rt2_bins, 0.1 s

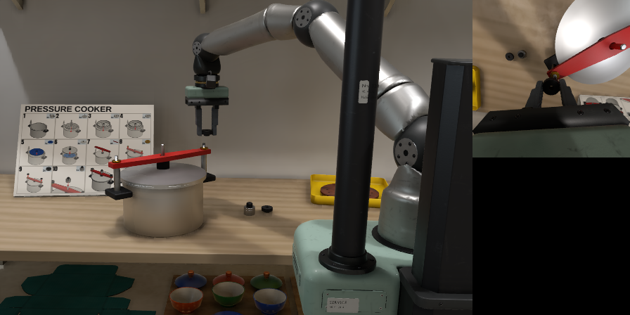R 567 416 237, 1 0 -100, -27 96 0, 30. Base. Camera -830 323 498, 97 1 -23, 1 -100 2

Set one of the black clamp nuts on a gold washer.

0 127 129 127 128 128 132 205 128 128 128
